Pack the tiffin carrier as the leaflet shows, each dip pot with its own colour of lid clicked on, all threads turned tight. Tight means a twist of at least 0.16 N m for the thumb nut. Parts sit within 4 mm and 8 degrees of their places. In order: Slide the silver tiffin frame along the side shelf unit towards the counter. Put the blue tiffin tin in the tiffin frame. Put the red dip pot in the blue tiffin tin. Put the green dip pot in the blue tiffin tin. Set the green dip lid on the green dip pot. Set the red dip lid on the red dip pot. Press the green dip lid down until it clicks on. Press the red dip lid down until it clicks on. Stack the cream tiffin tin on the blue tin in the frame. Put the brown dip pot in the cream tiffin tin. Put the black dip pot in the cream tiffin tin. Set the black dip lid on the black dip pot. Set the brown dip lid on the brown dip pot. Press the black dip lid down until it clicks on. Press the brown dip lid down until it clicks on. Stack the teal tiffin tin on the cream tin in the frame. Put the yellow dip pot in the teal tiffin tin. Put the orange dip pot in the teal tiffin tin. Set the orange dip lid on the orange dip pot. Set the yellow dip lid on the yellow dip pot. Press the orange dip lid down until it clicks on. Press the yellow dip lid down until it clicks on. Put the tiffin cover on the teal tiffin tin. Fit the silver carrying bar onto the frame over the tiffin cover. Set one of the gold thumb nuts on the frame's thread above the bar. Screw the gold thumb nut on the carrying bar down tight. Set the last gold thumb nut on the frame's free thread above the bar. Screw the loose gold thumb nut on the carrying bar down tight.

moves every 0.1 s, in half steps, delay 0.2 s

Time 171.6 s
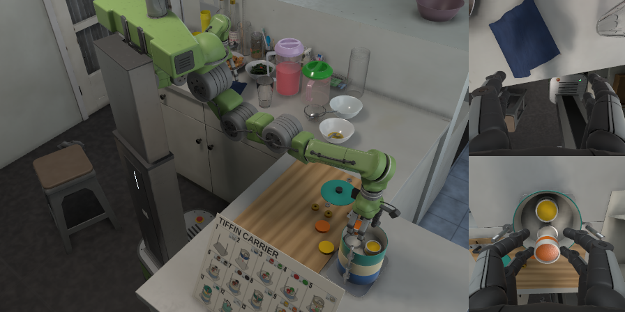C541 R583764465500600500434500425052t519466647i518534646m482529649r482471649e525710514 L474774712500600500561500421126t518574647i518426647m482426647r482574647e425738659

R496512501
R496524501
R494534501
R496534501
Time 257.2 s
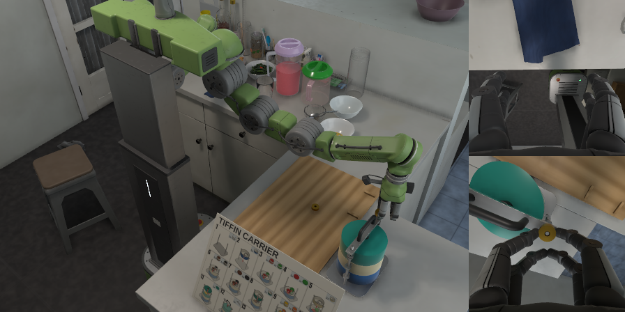C541 R603761476500600500526500597022t518482647i518520647m482506643r482494643e543719520 L459774713500600500575500433126t518574647i518426647m482426647r482574647e420738652

R495498519500380500500t500498500i500501500m500502500r500498500
R491498520500376500500t500498500i500501500m500503500r500497500
R489498518500374500500t500495499i500504499m500508501r500492501
R484498515500374500500t500497499i500503499m500511502r500490502
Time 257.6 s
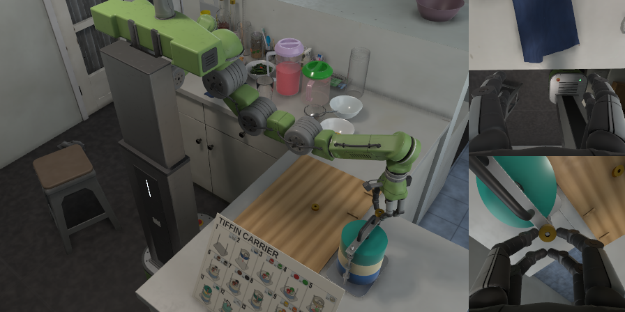C541 R603761479500600500472500596026t518480647i518522648m482508643r482492643e542719522 L459774713500600500575500433126t518574647i518426647m482426647r482574647e420738652

R482498511500374500500i500501500m500511503r500490503
R479498507500374500500i500498500r500492503
R476498504500374500500i500498500m500505502
R478498500500382500500r500497501
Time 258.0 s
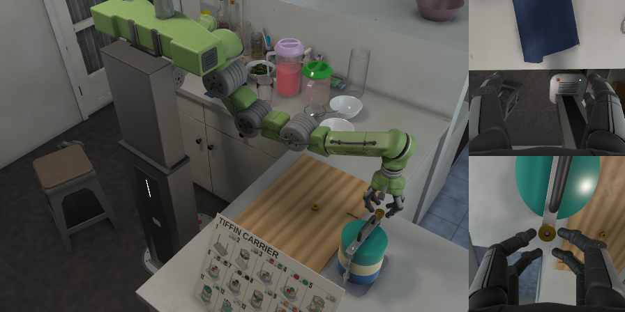C541 R600761482500600500408501538033t518476646i518525647m482517645r482483645e539717525 L459774713500600500575500433126t518574647i518426647m482426647r482574647e420738652

R486498498500424500500r500498500
Rm500501500
hold
R496498501500500502500
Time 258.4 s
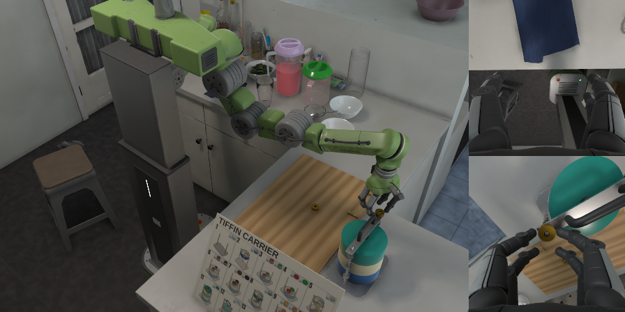C541 R597761482501600500407501463031t518477646i518523647m482522647r482478646e535715526 L459774713500600500575500433126t518574647i518426647m482426647r482574647e420738652

R496498501
hold
Rt500502500i500497500m500498500r500502500
Rt500504500i500494500m500495500r500504500
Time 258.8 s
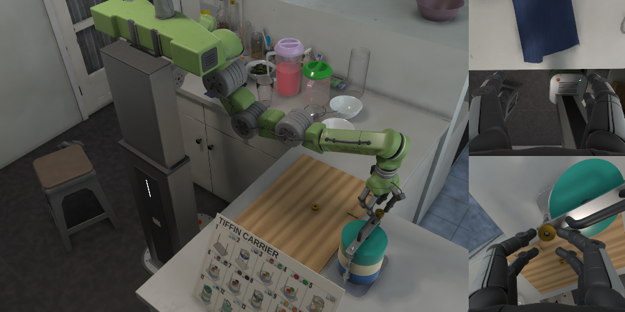C541 R597761482500600500408500461031t518477646i518523647m482523646r482477646e536714526 L459774713500600500575500433126t518574647i518426647m482426647r482574647e420738652

R498498500500502498500t500504500r500504500
Rt500504500i500498500m500495500r500504500
R498498500500502500500t500504500i500500499m500496500r500504500
R498498500500502500500t500502499i500494498m500497499r500503499
R498500500500510500500t500506498i500486496m500492497r500508497
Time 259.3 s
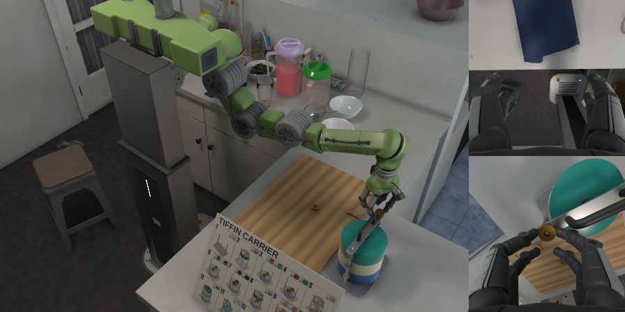C541 R597761482500600500407500462025t518480647i518521647m482517646r482482646e536714526 L459774713500600500575500433126t518574647i518426647m482426647r482574647e420738652

R504500501500550500500t500510496i500480493m500487494r500513494
R512498500500592500500m500487495r500513495
R516498497500616500500t500512496i500481493
R517498495500622498500
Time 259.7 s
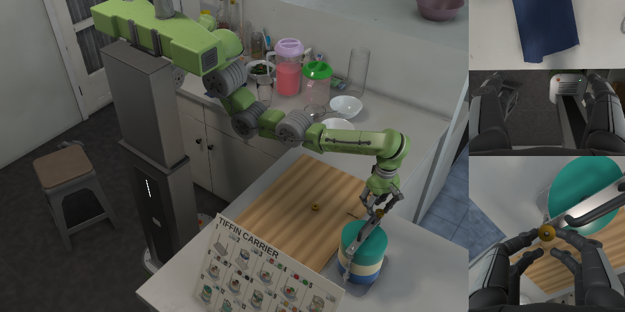C541 R597761482500600500403500476023t518481646i518519647m482510644r482489644e536715526 L459774713500600500575500433126t518574647i518426647m482426647r482574647e420738652

R515498490500626498500
R512498486500626498500
R509498482500626500500
R505498481500626500500
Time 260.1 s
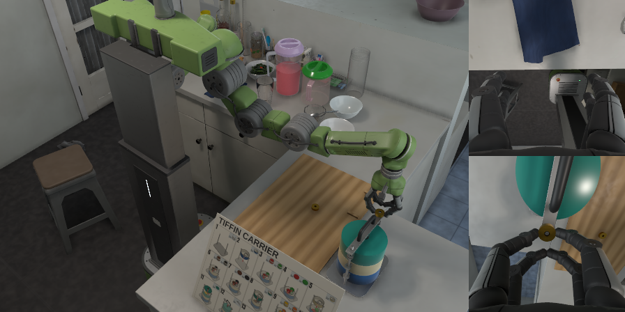C541 R602761481500600500425500566022t518482646i518519647m482506642r482493642e541718523 L459774713500600500575500433126t518574647i518426647m482426647r482574647e420738652

R501498480500626500500
R497498480500618498500
R494498487498576498500
R495498495498530500500
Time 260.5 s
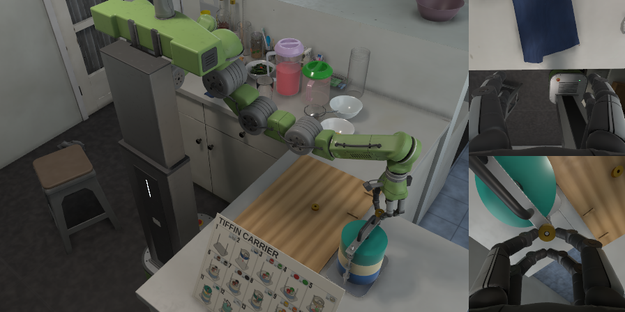C541 R603761478500600500493500600022t518482646i518519647m482506642r482493642e543719521 L459774713500600500575500433126t518574647i518426647m482426647r482574647e420738652

hold
hold
Rt500508497i500485495m500496499r500503499
R496498501500490500500t500503499i500495499m500499500r500501500
